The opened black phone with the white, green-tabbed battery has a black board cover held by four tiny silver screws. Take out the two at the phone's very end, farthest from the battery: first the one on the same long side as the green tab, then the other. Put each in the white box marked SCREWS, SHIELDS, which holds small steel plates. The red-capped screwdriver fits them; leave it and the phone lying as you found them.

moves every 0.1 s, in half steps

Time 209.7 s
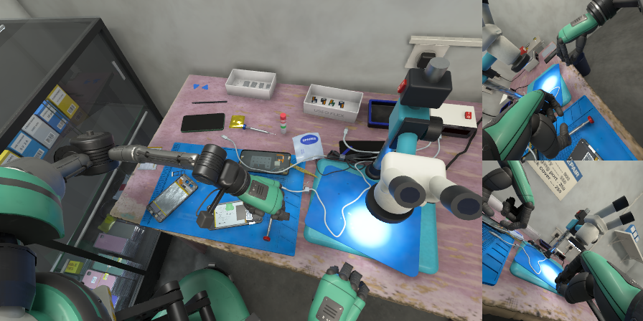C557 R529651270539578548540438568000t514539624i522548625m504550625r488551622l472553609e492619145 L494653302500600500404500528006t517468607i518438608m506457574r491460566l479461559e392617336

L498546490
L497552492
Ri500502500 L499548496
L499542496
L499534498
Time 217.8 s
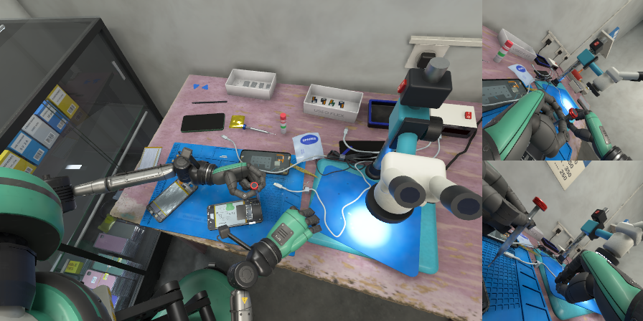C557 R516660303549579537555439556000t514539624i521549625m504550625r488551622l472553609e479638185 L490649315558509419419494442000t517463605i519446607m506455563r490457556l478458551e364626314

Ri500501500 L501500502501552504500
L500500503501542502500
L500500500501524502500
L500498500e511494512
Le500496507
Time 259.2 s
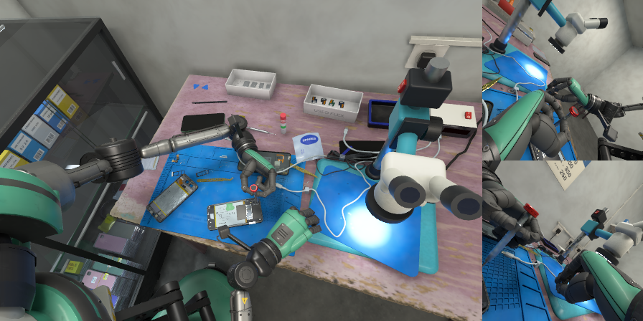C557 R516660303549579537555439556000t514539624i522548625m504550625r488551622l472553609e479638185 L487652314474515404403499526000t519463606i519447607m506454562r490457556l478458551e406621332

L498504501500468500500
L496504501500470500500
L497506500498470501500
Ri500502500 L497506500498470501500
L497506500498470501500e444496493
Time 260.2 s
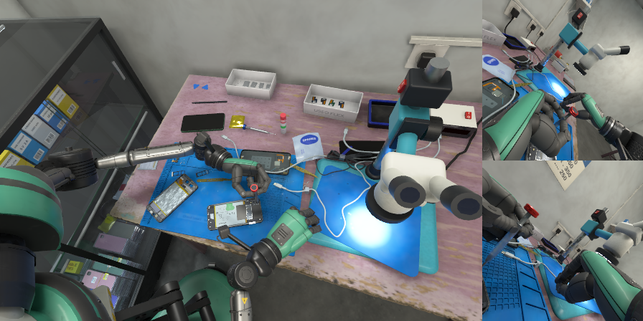C557 R516660303549579537555439556000t514539624i521548625m504550625r488551622l472553609e479638185 L488652315529515406405499470000t519463606i519447607m506454562r490457556l478458551e376621328

L499506498497470500500
L499506498500470500500e461514462
L497506500500468500500
L497504500497468500500
L497506500497470500500
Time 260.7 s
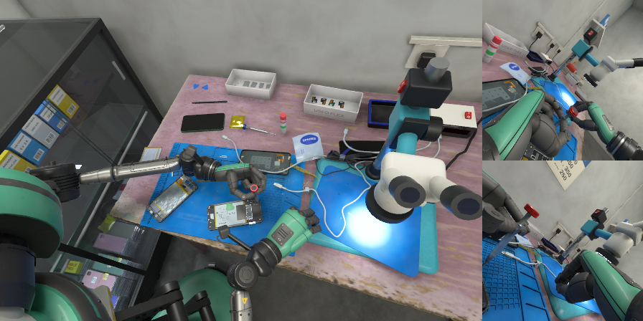C557 R516660303549579537555439556000t514539624i521548625m504550625r488551622l472553609e479638185 L489653315555514417417499445000t519463606i519447607m506454562r490457556l478458551e366624319

L497506500500470500500
L498504501500470500500
L499504498500470500500
L499504498499468498500
L498506501497468500500
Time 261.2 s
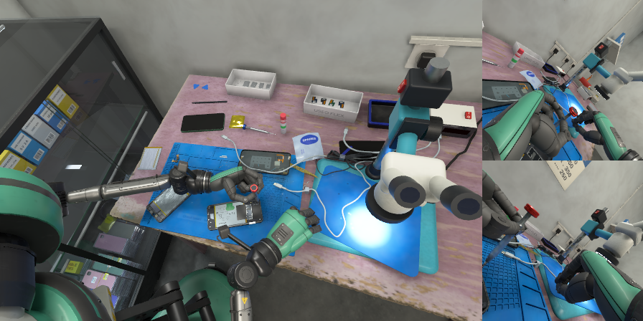C557 R516660303549579537555439556000t514539624i521548625m504550625r488551622l472553609e479638185 L489653316575514436435499424000t519463606i519447607m506454562r490457556l478458551e359627307

L498506501498470501500
L497506500500470500500
Ri501502500 L499504498500470500500
L498504501500468500500
L498506501499468498500
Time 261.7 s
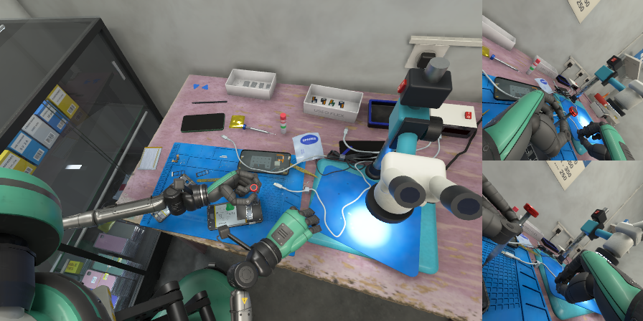C557 R516660303549579537555439556000t514539624i522548625m504550625r488551622l472553609e479638185 L490653316590514459458499409000t519463606i519447607m506454562r490457556l478458551e358632291

L498506501497470500500
L500506500498474501500
L500506500500480500500
L498506501500488500500
hold
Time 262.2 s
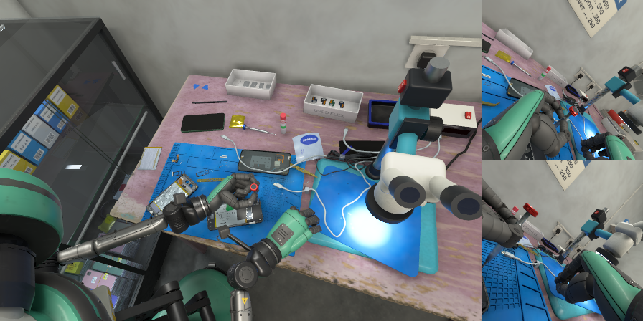C557 R516660303549579537555439556000t514539624i522548625m504550625r488551622l472553609e479638185 L490653317596514477477499403000t519463606i519447607m506454562r490457556l478458551e362635273

hold
L500502500
L500498500
Ri500502500 L500494500
L500492500500502500500
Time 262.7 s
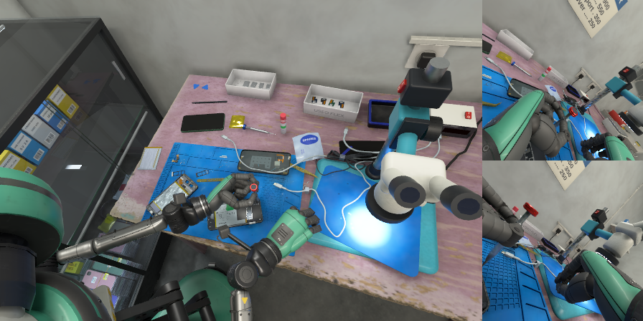C557 R516660303549579537555439556000t514539624i522548625m504550625r488551622l472553609e479638185 L490653317596514478478499402000t518463606i519447607m506454562r490457556l478458551e361635274

L500488500500508500500
L500488500500518500500
L500490500500528500500
L501492502500534500500
L501496502500536500500
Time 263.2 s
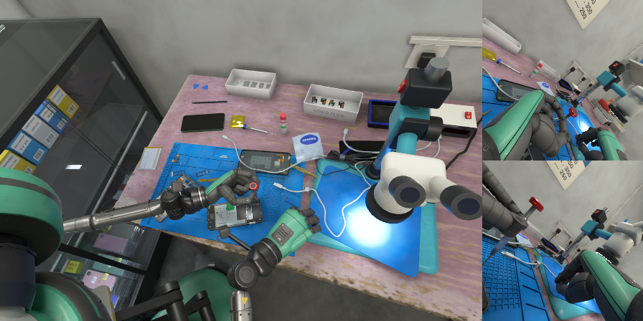C557 R516660303549579537555439556000t514539624i522548625m504550625r488551622l472553609e479638185 L490650317590514460460499409000t518463606i519447607m506454562r490457556l478458551e356630293

L503498500500536500500
L502498499500538500500e508472577
L500498500500538500500
L500500503500536500500
L501500502501536502500
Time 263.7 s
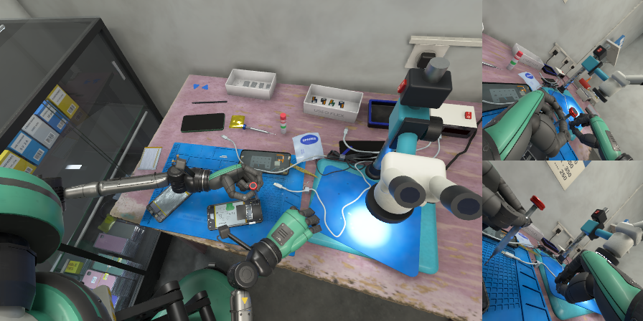C557 R516660303549579537555439556000t514539624i522548625m504550625r488551622l472553609e479638185 L489649316574513434433499426000t518463606i519447607m506454562r490457556l478458551e359624313

L503500500501536502500e530490543
L503500500501536502500
L500500500498538501500
L501500502498538501500
L503500500501536502500
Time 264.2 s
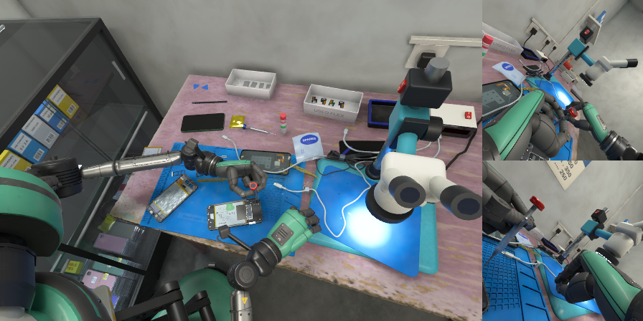C557 R516660303549579537555439556000t514539624i522548625m504550625r488551622l472553609e479638185 L489649315546513412412498453000t518463606i519447607m506454562r490457556l478458551e369622323

L502500499501536502500
L500498500501536502500
L501498502500536500500
L503500500500536500500
L502500499501536502500
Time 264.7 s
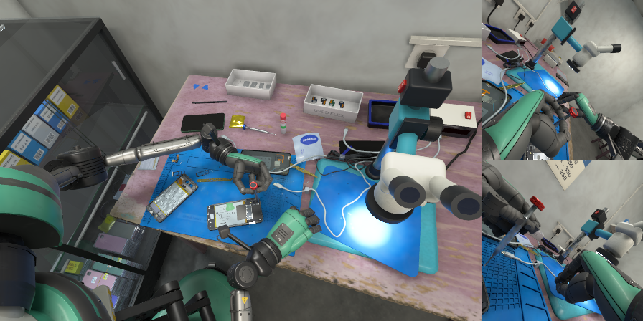C557 R516660303549579537555439556000t514539624i522548625m504550625r488551622l472553609e479638185 L488649315511513401401498489000t518463606i519447607m506454562r490457556l478458551e384622329

L502498499501538502500
L502498499500538500500
L503498498500536500500
L503498498500536500500t501484491i503515490
L502498499500536500500
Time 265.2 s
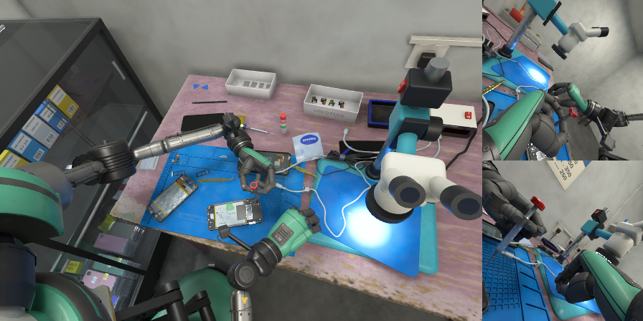C557 R516660303549579537555439556000t514539624i522548625m504550625r488551622l472553609e479638185 L487649314476512404403498524000t518463606i519447607m506454562r490457556l478458551e404622331

L502500499503536500500e575480506
L502502499503530500500
L500502500500520500500
L499504498500510500500
L499508498
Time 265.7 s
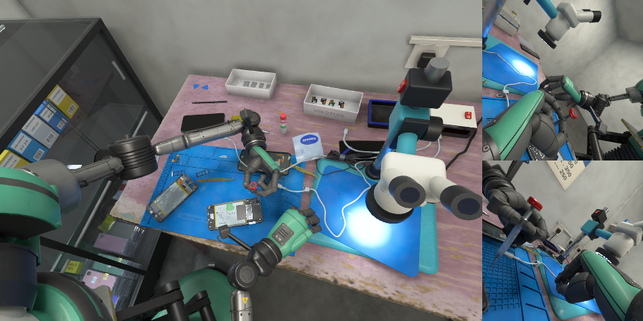C557 R516660303549579537555439556000t514539624i522548625m504550625r488551622l472553609e479638185 L486650314455513412411498545000t517463606i519446607m506454562r490457556l478458551e418618331

L500506500
Ri500502500
L500502500
hold
hold
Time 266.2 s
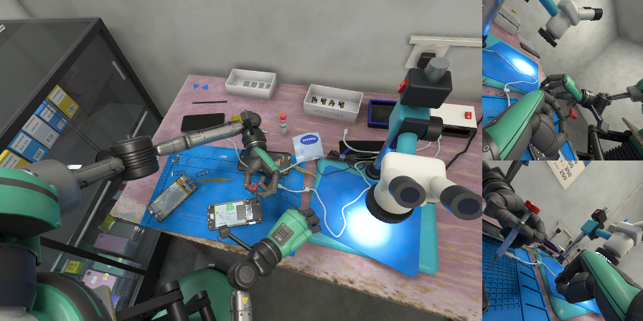C557 R516660303549579537555439556000t514539624i521548625m504550625r488551622l472553609e479638185 L487651314455513412411498545000t517463606i519446607m506454562r490457556l478458551e419618331

L500498500
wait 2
L496500501
L494500502
L492498503
L492498503
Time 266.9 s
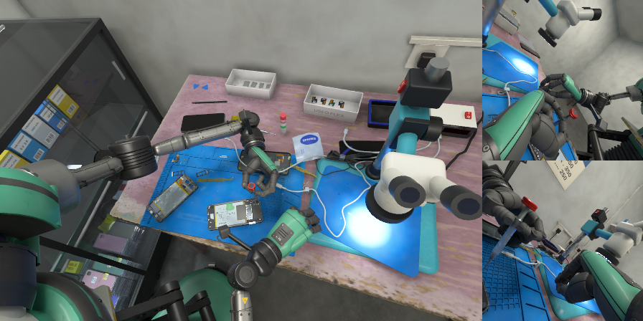C557 R516660303549579537555439556000t514539624i521548625m504550625r488551622l472553609e479638185 L485651315455513412411498545000t517463606i519446607m506454562r490457556l478458551e418618331

L494502502
hold
L500504500
Ri501502500 L500504500
L500504497
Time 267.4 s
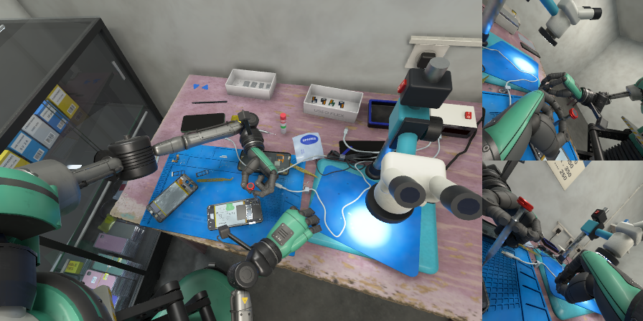C557 R516660303549579537555439556000t514539624i522548625m504550625r488551622l472553609e479638185 L485652315455513412411498545000t517463606i519446607m506454562r490457556l478458551e418618331

L500506497
Ri500503500 L505506497502500499500
L507506495
hold
Ri500502500 L502506499
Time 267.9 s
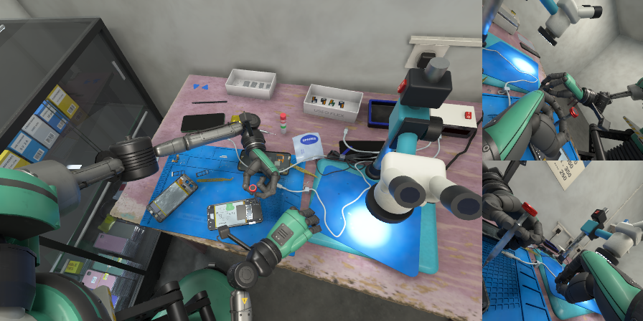C557 R516660303549579537555439556000t514539624i521548625m504550625r488551622l472553609e479638185 L486652314455514412411499545000t518463606i519447607m506454562r490457556l478458551e419619330

L500506500
hold
hold
L500506500500492500500
L498506501500484500500
L497506502500478503500
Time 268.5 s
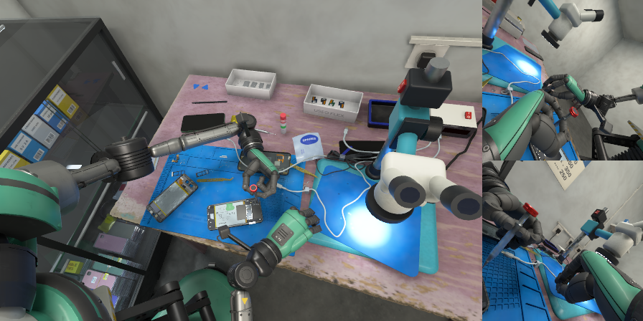C557 R516660303549579537555439556000t514539624i521548625m504550625r488551622l472553609e479638185 L486652314462515409408499538000t518463606i519447607m506454562r490457556l478458551e415620331

L498506501498472501500
L498506501500470500500
L498506501500470500500e435504504
L497506500498468501500
Ri501502500 L498506501498468501500
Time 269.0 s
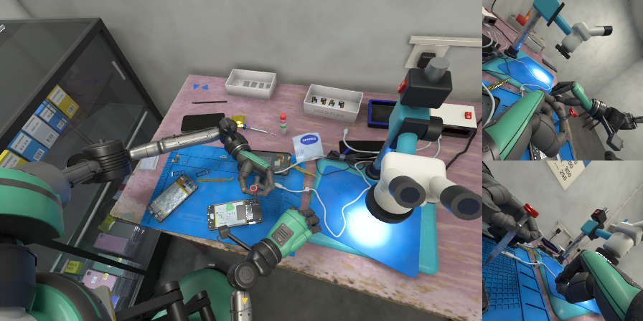C557 R516660303549579537555439556000t514539624i521548625m504550625r488551622l472553609e479638185 L487652314488515402401499512000t518463606i519447607m506454562r490457556l478458551e399621332

L497506502498470501500
L497506500498470501500
Ri500503500 L497506500498468501500
L498506501500468500500
L498506501500470500500
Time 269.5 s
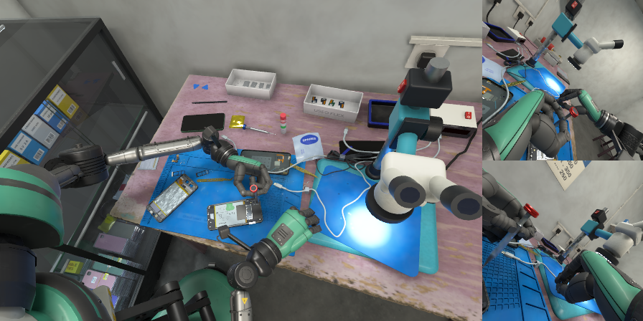C557 R516660303549579537555439556000t514539624i522548625m504550625r488551622l472553609e479638185 L488652314516515402401499484000t518463606i519447607m506454562r490457556l478458551e383622330

L498506501500470500500
L497506500497470500500e454496483
L497506500497470500500
L499506498500470500500e458510468
L499506498500468500500
